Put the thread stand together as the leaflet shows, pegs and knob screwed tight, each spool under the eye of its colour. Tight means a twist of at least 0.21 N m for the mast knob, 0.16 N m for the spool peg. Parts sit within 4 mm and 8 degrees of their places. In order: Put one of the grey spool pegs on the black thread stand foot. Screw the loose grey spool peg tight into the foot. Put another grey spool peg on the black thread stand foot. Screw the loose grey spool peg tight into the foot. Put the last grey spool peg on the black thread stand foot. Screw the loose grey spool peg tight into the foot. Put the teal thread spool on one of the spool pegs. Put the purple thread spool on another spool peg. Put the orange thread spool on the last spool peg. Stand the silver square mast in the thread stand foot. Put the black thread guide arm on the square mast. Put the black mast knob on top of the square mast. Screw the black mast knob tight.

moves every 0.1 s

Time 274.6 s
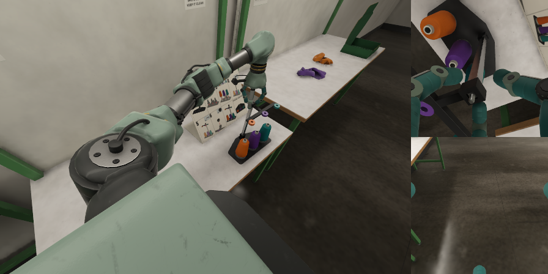C550 R657555205574534557539547421142t500418647i571541647m429541647e580533109 L553610391504600494437507578042t500527646i526485646m474485646e492568357 E550550

hold
Lt500502500
hold
Lt500501500
hold
L498497499
L498493499
L498486499
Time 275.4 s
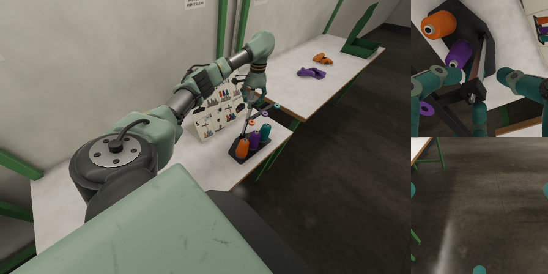C550 R657555205575534557539547421142t500418647i571541647m429541647e580533109 L553610391504600494437507578044t500530646i526485646m474485646e492568358 E550550

L497474500501500500500
L491467500504500499500
L478469500511500498500
L463476499518500497500
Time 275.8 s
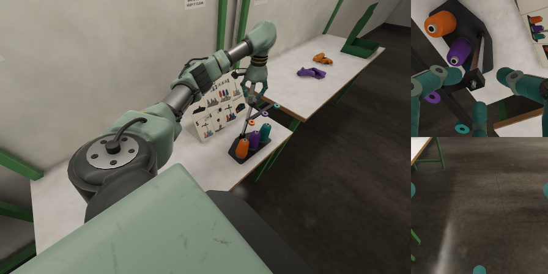C550 R657555205574534557539547421142t500418647i571541647m429541647e579533109 L551602391505600498437504578044t500530646i526485646m474485646e489563359 E550550

L450484500523499496500e433511508
L439490500528499495500
L432493500531499495500
L426495500533499495500
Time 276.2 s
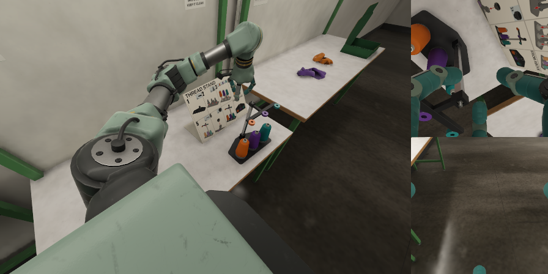C550 R657555205574534557539547421142t500418647i571541647m429541647e580533109 L534598392509596525436486576044t500530646i526485646m474485646e465567361 E550550

L423496499532499495500
L421497500529499495500
L420497500525499496500
L420497501520500497500
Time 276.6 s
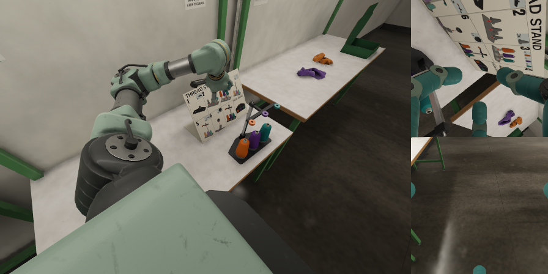C550 R658555205574534557539547421142t500418647i571541647m429541647e580533109 L511597394514582555433466567044t500530646i526485646m474485646e435566356 E550550

L420497501515500497500
L421497502
L422497502
L422497503497500499500
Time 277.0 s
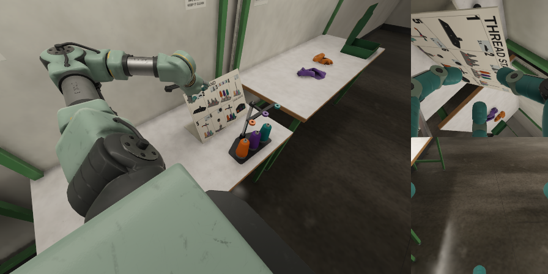C550 R658555205575534557539547421142t500418647i571541647m429541647e581533109 L487597395515574566432459561044t500530646i526485646m474485646e410543342 E550550

L421499503492500500500e465432447
L420503504487499500500e475446453
L422509505484499500500e483460462
L428522505482499500500e491475477
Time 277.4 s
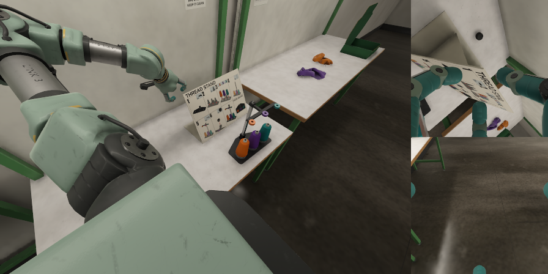C550 R658555206575534557539547421142t500418647i571541647m429541647e581533110 L463598397514581557432466565044t500530646i526485646m474485646e400524327 E550550

L436535505481499501500e497491492
L446550505481499501500
L454559504481499502500
L459566504481499502500
